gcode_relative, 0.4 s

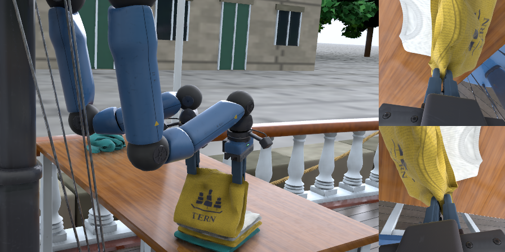R 475 -137 210, 15 8 -99, 87 46 17, 10. L 399 -13 211, 16 5 -98, -87 -47 -17, 8. Base. Camera -357 -1130 612, 54 82 -20, 84 -54 6

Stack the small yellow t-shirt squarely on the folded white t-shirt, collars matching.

T1 G91 G1 X24.1 Y12.2 Z-18.2 A-1.2 B1.9 C0.1 S6.4
T2 G91 G1 X23.7 Y12.5 Z-18.1 A0.1 B2.4 C0.3 S4.5
